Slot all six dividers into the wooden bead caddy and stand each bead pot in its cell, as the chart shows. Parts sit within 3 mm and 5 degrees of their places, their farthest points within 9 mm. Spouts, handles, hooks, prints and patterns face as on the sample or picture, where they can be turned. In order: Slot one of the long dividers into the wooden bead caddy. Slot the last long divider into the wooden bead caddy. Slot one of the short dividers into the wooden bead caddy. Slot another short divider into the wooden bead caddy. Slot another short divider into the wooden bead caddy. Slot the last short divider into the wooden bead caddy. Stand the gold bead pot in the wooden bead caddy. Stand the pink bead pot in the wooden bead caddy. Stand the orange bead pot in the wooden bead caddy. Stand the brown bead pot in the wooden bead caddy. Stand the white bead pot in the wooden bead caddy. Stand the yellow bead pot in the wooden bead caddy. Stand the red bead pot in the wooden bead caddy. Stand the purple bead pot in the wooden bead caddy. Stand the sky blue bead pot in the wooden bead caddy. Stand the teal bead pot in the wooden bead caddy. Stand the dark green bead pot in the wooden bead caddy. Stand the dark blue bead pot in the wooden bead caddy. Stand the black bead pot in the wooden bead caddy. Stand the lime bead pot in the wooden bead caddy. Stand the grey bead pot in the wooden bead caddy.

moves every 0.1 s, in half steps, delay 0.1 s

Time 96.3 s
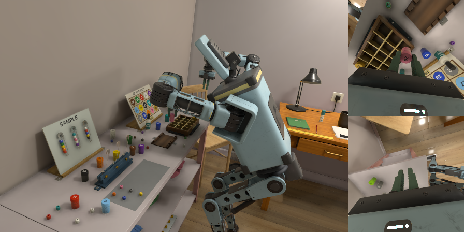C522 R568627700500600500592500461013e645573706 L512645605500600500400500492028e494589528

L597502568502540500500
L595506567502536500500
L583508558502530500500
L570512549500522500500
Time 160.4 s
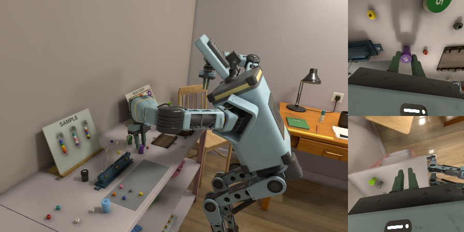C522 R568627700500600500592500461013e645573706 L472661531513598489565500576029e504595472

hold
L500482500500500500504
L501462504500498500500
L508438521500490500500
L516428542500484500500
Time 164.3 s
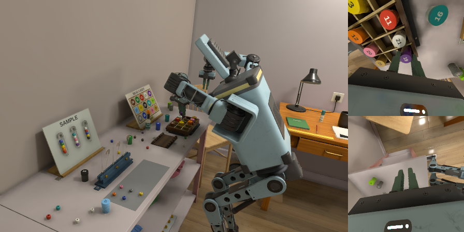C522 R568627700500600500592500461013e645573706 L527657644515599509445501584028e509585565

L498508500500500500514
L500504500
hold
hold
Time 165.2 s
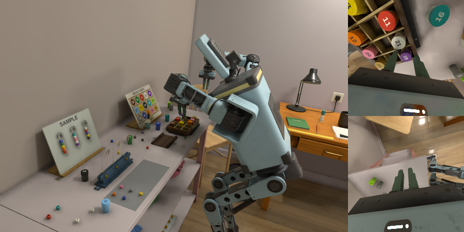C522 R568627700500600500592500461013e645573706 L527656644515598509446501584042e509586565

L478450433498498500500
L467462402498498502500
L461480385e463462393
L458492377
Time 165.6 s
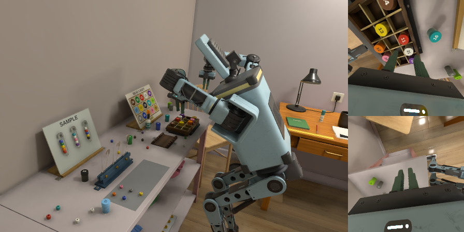C522 R568627700500600500592500461013e645573706 L522647628513599508445500583042e504578552

L458498377498500500500
L458502377496500503500
L460502377
L460502375496500503500
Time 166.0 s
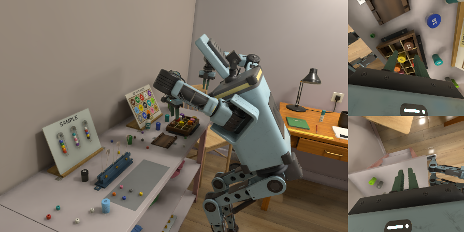C522 R568627700500600500592500461013e645573706 L513647602512599508445500583042e498573527

L460502375e505504377
L460502377e511516378
L458502379498498502500e515536378
L458502377496498503500
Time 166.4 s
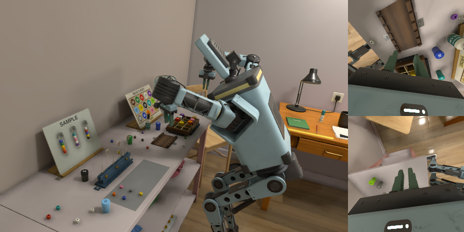C522 R568627700500600500592500461013e645573706 L504647575511599507444500583042e499575500

L458502377496500503500e534544382
L458502377497500505500e542550391
L458502377e551546398
L456502380496500503500e556546405
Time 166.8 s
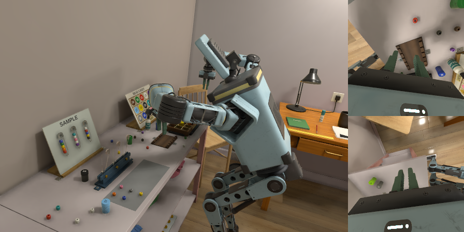C522 R568627700500600500592500461013e645573706 L496647552508599506444500583042e506585474

L456502380496500503500e558550417
L456502378496498503500
L456500376497498505500
L456500378
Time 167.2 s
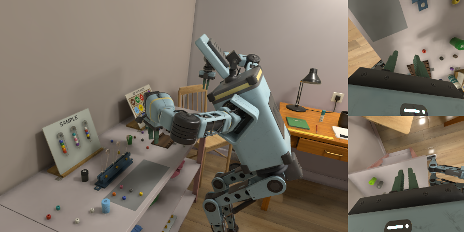C522 R568627700500600500592500461013e645572706 L486648523506600504443500582042e519595455

L456502378496500503500
L456502378496500503500
L456502378497500505500
L454500378
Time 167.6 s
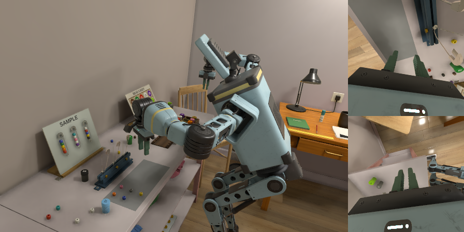C522 R568627700500600500592500461013e645573706 L477648496504600503443500582042e531602445

L454500378496498503500
L456502378496498503500
L456502376497500505500
L456500376
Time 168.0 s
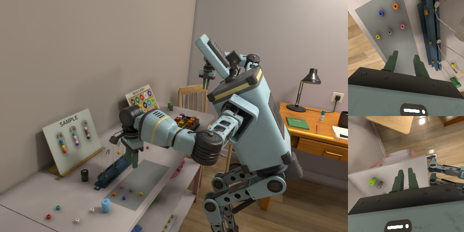C522 R568627700500600500592500461013e645572706 L470648473503600502442500582042e538605441

L456500378496500503500
L454502380
L457506384496498503500
L462508399
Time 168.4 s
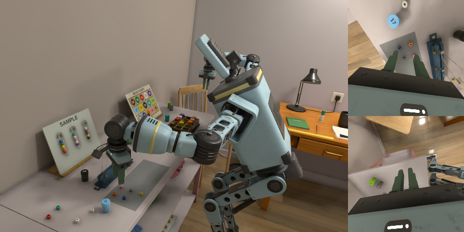C522 R568627700500600500592500461013e645572706 L460649444502600501442500581042e536605442

L469510418
L476514443
L482516467
L489510486
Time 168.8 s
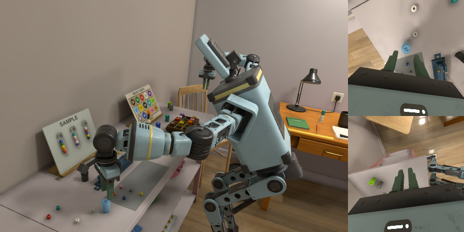C522 R568627700500600500592500461013e645572706 L455652428501600500441500581042e530603445

hold
hold
hold
hold
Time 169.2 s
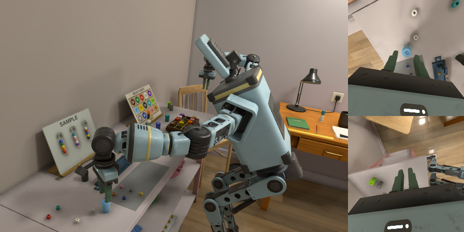C522 R568627700500600500592500461013e645572706 L454653427501600500442500581042e528603446

L498520500500504500500
L498538500
L498542500500504500500
L498534500
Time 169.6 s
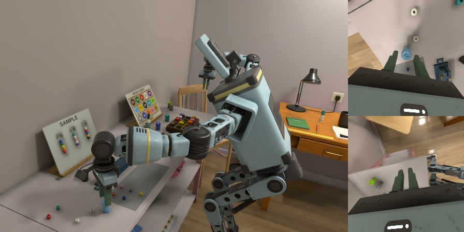C522 R568627700500600500592500461013e645572706 L454658427501600500443501582042e528604447

L500518500
L500506500
hold
L500500500500500500483
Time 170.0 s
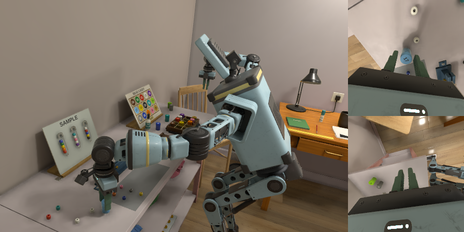C522 R568627700500600500592500461013e645572706 L454661427500600500444500583042e528605447

hold
hold
hold
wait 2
L500480502500500500504
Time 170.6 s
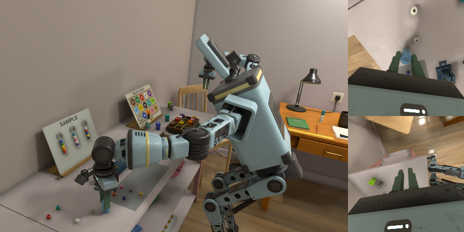C522 R568627700500600500592500461013e645572706 L454661427500600500444500583029e528605447

L501458506
L508436525
L519428549
L532440578500502500500
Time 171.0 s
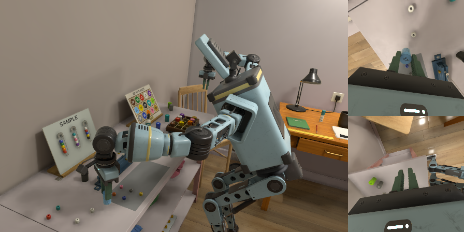C522 R568627700500600500592500461013e645572706 L455651431500600500444500583028e530604446

L540460601
L545480616502504500500
L548492624502504498500
L549500625502504498500
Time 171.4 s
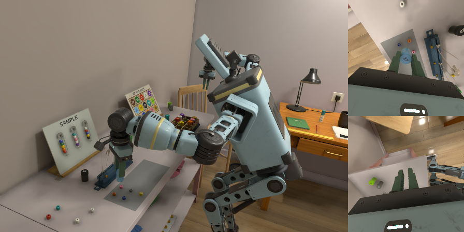C522 R568627700500600500592500461013e645572706 L463643452499600499446500584028e538604441

L549502625502504498500
L548504624502504498500
L549504625504504499500
L549504625504506499500
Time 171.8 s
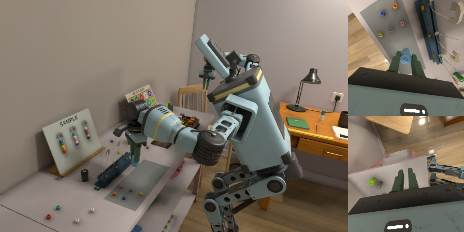C522 R568627700500600500592500461013e645572706 L473643478500600499448501585028e539605440

L549504625502506498500
Re502500500 L549504625502504498500e452484527
L549504625502504498500
L549502625502506498500
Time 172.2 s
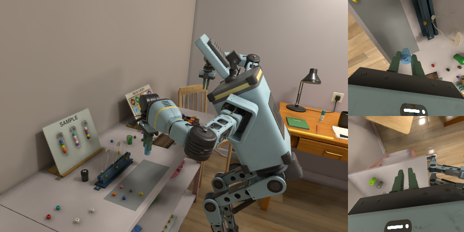C522 R568627700500600500592500461013e645572706 L483644504499600499451500587028e532603444

L550504625
L548504624502504500500
L548504624502506500500e426470576
L548502624
